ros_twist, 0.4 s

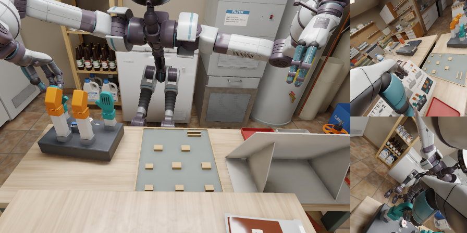R 672 -258 218, -3 26 -97, -100 1 3, 17, tips 22 38 153, 34 76 155, 9 75 155. L 621 573 354, 1 0 -100, -91 42 0, 119, tips 22 14 152, 30 -130 154, 6 -130 154. Base. Camera 1287 248 608, -80 -7 -59, -12 99 5

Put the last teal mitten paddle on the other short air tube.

right_twist: {linear: {x: 0.003, y: -0.010, z: 0.146}, angular: {x: 0.01, y: -0.02, z: 0.00}}
right_gripper: {position: 0.051}
right_thumb: {thumb_x: 0.000, thumb_y: -0.037, thumb_z: 0.001}
right_index: {index_x: 0.000, index_y: 0.037, index_z: 0.000}
right_middle: {middle_x: 0.000, middle_y: 0.036, middle_z: 0.000}
left_twist: {linear: {x: 0.000, y: 0.000, z: 0.000}, angular: {x: 0.00, y: 0.00, z: 0.00}}
left_gripper: {position: 0.119}
left_thumb: {thumb_x: 0.000, thumb_y: 0.000, thumb_z: 0.000}
left_index: {index_x: 0.000, index_y: 0.000, index_z: 0.000}
left_middle: {middle_x: 0.000, middle_y: 0.000, middle_z: 0.000}
cmd_vel: {linear: {x: 0.000, y: 0.000}, angular: {z: 0.000}}
